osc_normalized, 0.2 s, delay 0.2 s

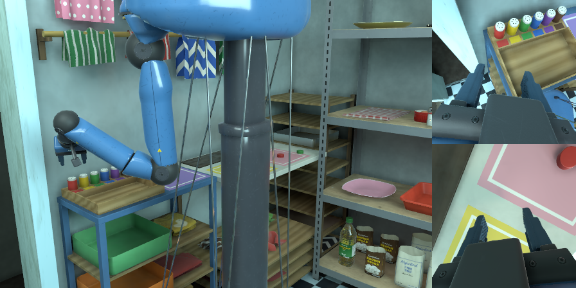R 325 -633 812, 21 -27 -94, -80 -60 -1, 58. L 388 310 936, 61 -36 -71, -50 -86 1, 60. Base. Camera -889 970 1323, 66 -71 -24, -74 -68 -1

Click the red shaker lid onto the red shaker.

[-0.124, -0.248, -0.027, 0.010, -0.004, -0.088, -0.23, 0.000, 0.000, 0.000, 0.000, 0.000, 0.000, -0.28, 0.000, 0.000, 0.000]
